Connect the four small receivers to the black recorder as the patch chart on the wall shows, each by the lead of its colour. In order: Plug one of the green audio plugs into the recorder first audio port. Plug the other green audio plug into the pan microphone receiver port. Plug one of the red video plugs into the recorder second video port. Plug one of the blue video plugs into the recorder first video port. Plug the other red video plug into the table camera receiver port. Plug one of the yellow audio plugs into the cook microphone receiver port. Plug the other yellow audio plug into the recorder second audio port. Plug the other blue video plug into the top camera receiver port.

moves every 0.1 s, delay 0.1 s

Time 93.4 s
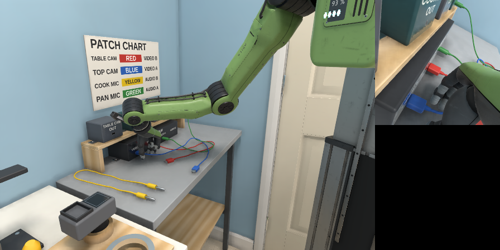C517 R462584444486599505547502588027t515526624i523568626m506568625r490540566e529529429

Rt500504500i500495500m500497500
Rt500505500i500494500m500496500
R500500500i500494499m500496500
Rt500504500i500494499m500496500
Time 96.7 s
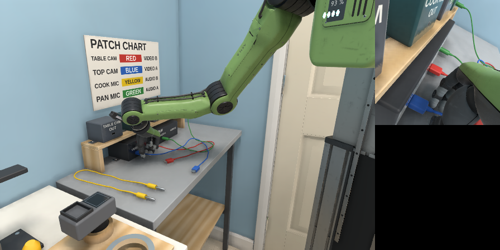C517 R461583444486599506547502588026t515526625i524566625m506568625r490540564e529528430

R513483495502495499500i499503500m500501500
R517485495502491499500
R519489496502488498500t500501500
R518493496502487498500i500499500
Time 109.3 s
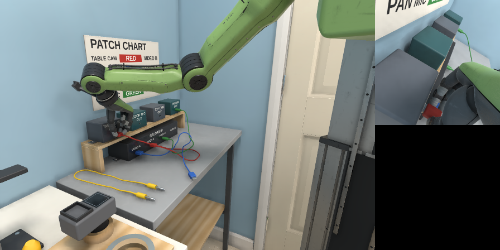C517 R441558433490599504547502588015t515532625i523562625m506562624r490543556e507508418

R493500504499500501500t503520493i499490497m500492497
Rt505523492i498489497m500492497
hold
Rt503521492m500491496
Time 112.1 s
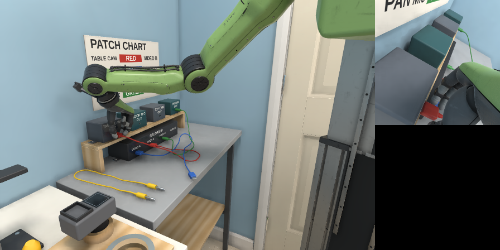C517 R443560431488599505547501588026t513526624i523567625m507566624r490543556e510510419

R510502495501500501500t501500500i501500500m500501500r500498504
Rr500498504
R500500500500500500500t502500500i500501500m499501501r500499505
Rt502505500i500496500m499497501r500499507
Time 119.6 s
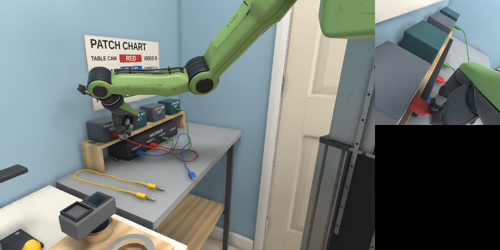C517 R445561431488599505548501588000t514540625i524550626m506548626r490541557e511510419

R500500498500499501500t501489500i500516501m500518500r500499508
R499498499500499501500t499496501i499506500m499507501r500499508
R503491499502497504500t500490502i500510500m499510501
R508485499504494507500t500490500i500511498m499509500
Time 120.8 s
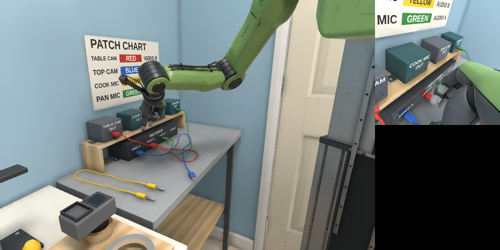C517 R467551433469594514516491598027t515525624i524568625m506568625r490540566e538509444

R545491491502486496500
R545490490500486496500
R544489489499486495500
R540490488499488494500
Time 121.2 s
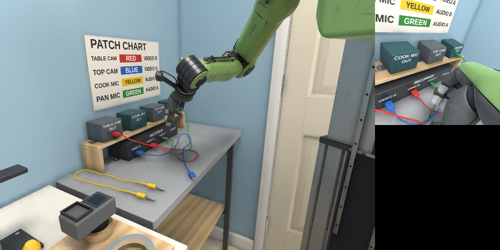C517 R490546429470595509490488599027t515525624i524568625m506568625r490540566e551496459

R525494492499493496500
hold
hold
R499501499
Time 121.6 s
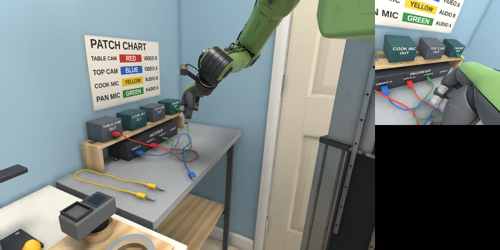C517 R499544427474596505481490598027t515525624i524568625m506568625r490540566e554493462

hold
R501500500500500500500
R500497500
R500491500e500491500
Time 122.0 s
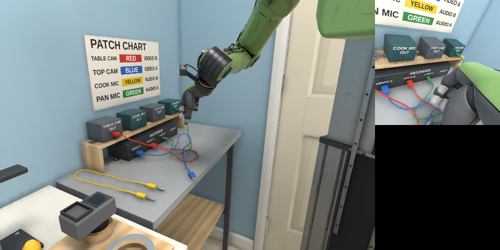C517 R499544427474596505481490598027t515525624i524568625m506568625r490540566e553493462

R500484500e501483500
R500480500e500478500
R500481500e500480500
R500488500e500487500
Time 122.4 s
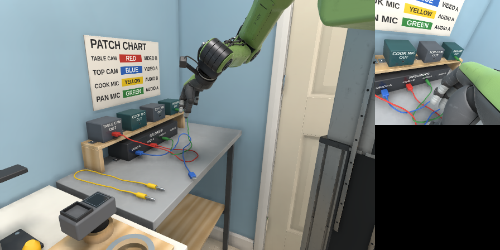C517 R499537426474596505481490598027t515525624i524568625m506568625r490540566e554485462

hold
hold
B500500501
B500500508
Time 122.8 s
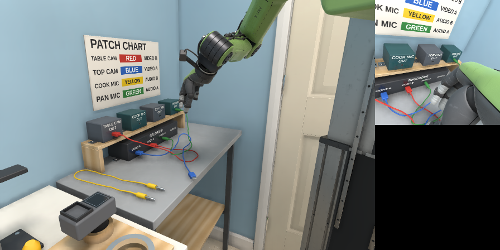C517 R499535427474596505481490598027t515525624i524568625m506568625r490540566e554484462

B500500521
R499499499 B500500536
B500500550
B500500561
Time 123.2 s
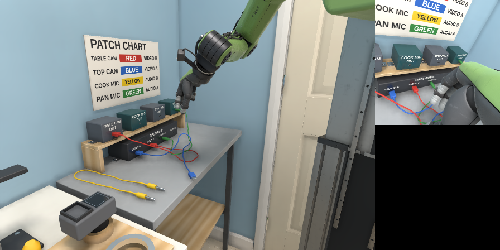C517 R494535419474596503473490596027t515525624i524568625m506568625r490540566e544484457

B500500567
R500500499 B500500570
B500500569
B500500564
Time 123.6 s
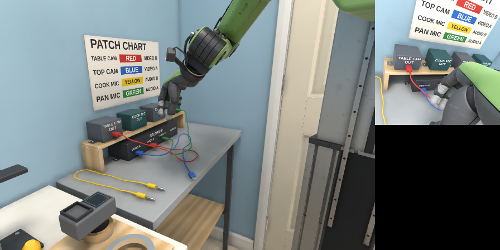C517 R484535397474596498454490588027t515525624i524568625m506568625r490540566e525484444

B500500556
B500500544
B500500530
B500500515
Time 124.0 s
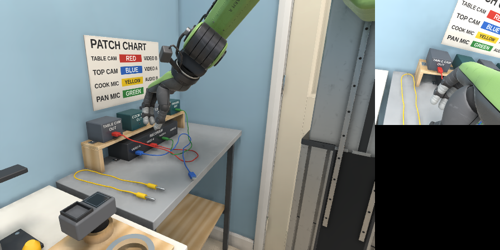C517 R479535379474596494441490580027t515525624i524568625m506568625r490540566e514484433

R501500501 B497500511
B491500521
B483499539
B477499553
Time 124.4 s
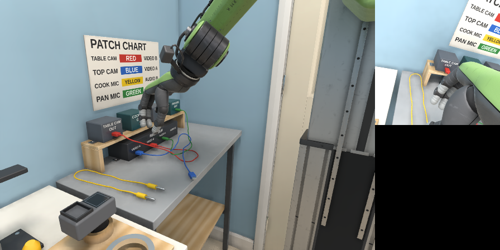C517 R480535374475597492437490577027t515525624i524568625m506568625r490540566e511484431

R501499500 B476499557
B478499553
B482499542
B490500524
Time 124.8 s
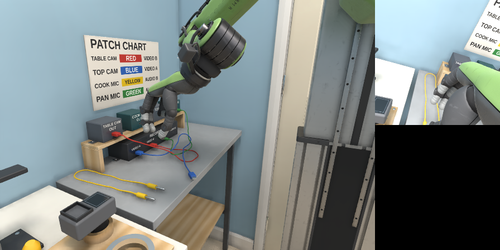C517 R485535364476596488425490565027t515525624i524568625m506568625r490540566e506484425

R500500500
hold
hold
hold
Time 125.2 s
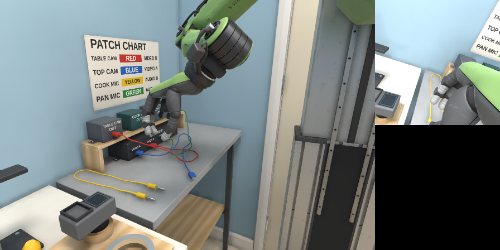C517 R485535362477596488423490563027t515525624i524568625m506568625r490540566e506484424

hold
R502503492497493498500
R503506484495486497500
R504506481494484496500
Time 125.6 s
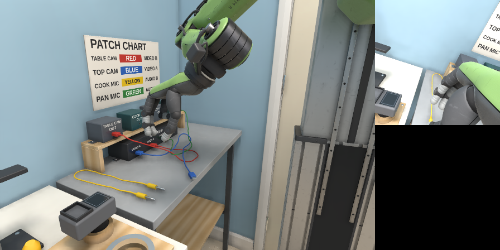C517 R486536360479596483419493558027t515525624i524568625m506568625r490540566e505482425

R507506481494484496500
R509508483494483495500
R510509484495483495500
R510510485496483495500
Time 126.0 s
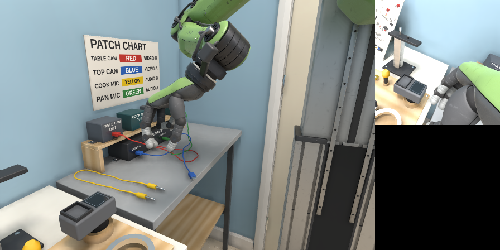C517 R489539351492596472407503536027t515525624i524568625m506568625r490540566e501476426

R510511486496483495500
R510512488496483494500
R510513491497483495500
R509514493498483495500
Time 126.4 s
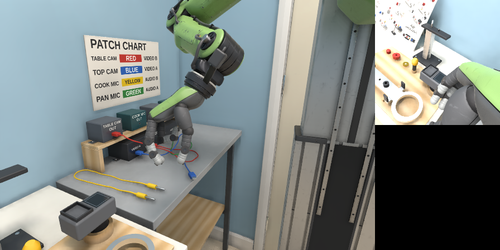C517 R494544346508594466401512511027t515525624i524568625m506568625r490540566e499470427

R508515494498483495500
R506515496498483495500
R505515499498483496500
R504516501499482497500
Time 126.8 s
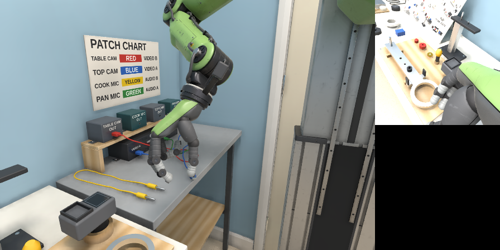C517 R497549344521592467402518488027t515525624i524568625m506568625r490540566e497467426

R503516503499482497500
R500516506498483497500
R498517509498483498500
R496516511498482499500
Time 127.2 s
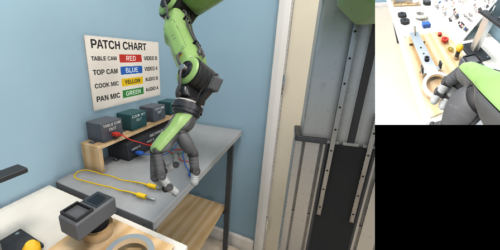C517 R499557346534590474411522459027t515525624i524568625m506568625r490540566e494463426

R494515514498482499500
R492514518498482500500
R490513520498482501500
R487512523498483501500
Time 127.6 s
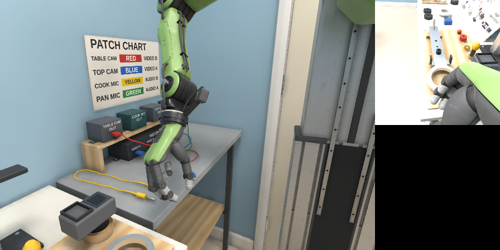C517 R497563352541589481424521439027t515525624i524568625m506568625r490540566e493461426

R485510526498483502500
R483508528498482503500
R482505530497482503500
R480503533497483503500
